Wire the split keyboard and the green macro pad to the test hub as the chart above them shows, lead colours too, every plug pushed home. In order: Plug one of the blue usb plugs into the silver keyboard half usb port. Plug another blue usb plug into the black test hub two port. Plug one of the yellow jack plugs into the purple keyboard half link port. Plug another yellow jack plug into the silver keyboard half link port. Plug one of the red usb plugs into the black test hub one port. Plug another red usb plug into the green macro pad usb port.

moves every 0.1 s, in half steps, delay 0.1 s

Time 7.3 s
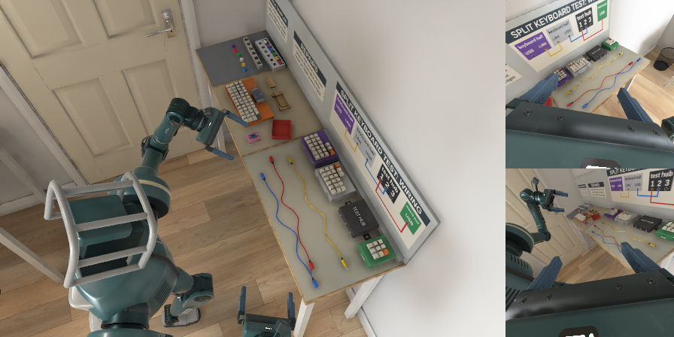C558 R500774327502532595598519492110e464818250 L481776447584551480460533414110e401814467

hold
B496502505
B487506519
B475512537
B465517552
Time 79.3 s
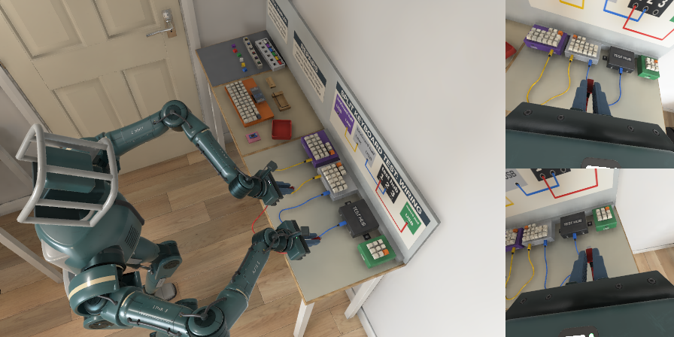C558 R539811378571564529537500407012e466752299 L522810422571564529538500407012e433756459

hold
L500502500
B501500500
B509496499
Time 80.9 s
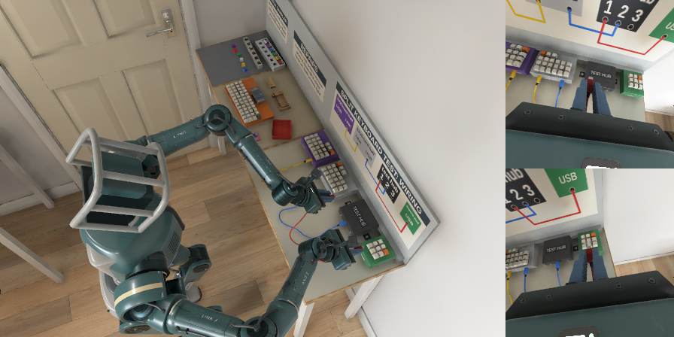C558 R571811369572564527535500406012e496752292 L554810414572564527535500406012e466756453

hold
hold
hold
R503516503 L504516499
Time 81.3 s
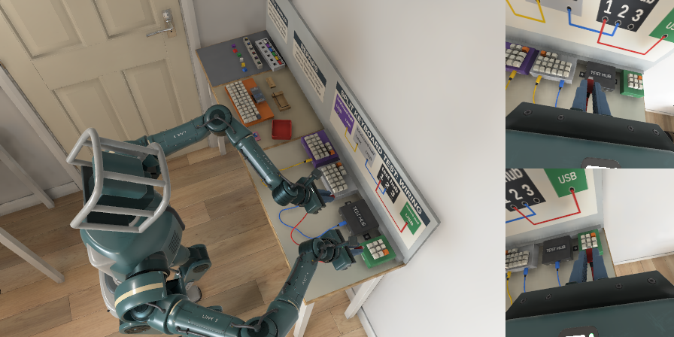C558 R571811369572564527535500406012e496752292 L554810414572564527535500406012e466756453

R507534506 L509534498
R511558512 L516558496
R514574515 L519572493
R513582512 L519580493
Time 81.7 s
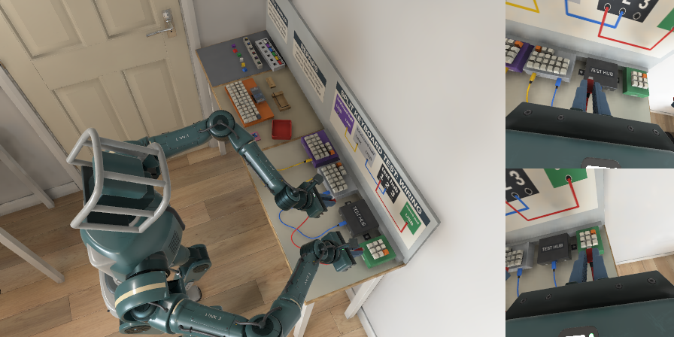C558 R573822371572564527535500406012e499758296 L557821413572564527535500406012e469763450

R511576512 L516578494
R507560506 L511560497
R503540503 L504540499
R500518500 L500518500
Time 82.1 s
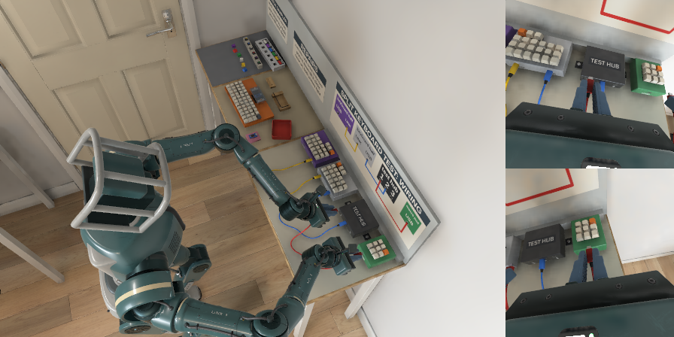C558 R575835373572564527535500406012e501767299 L560834412572564527535500406012e470772446

L498506499
hold
R500500500
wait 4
R498498499 L498498501
hold
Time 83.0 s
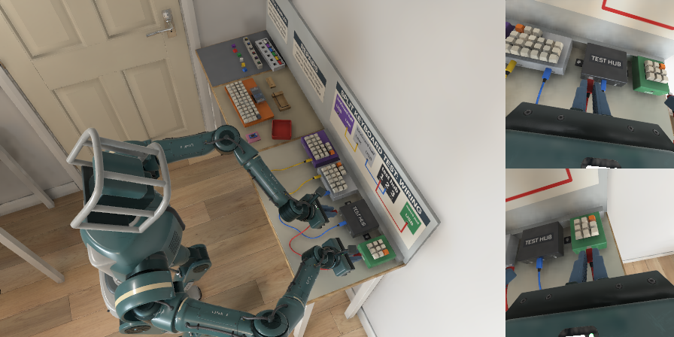C558 R575836373572564527535500406012e501767299 L560835412572564527535500406012e470772446

hold
hold
R501514502 L504512499
R503526503 L508524500
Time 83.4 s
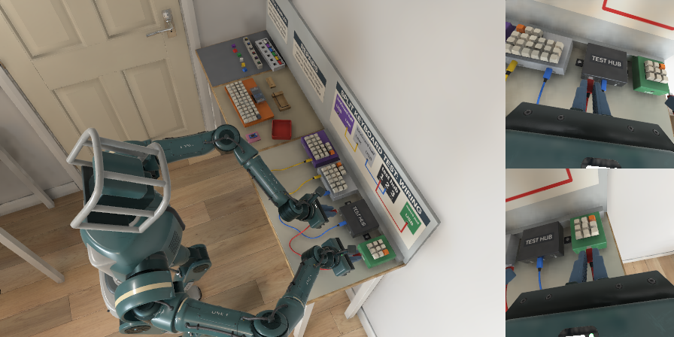C558 R575836373572564527535500406012e501767300 L560835412572564527535500406012e470773446

R505536506 L512534501498500501500e501518488
R507538506 L512536503e501518488
R507532506 L510530503
R505524504 L508522502
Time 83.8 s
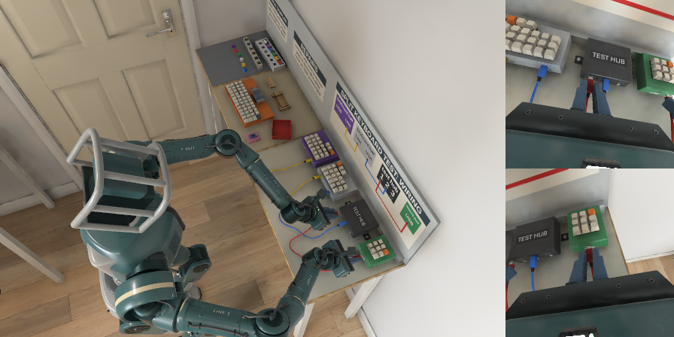C558 R576843374572564527535500406012e502772302 L562842413571565527535499406012e471777444

R504512501 L506510502
hold
hold
hold
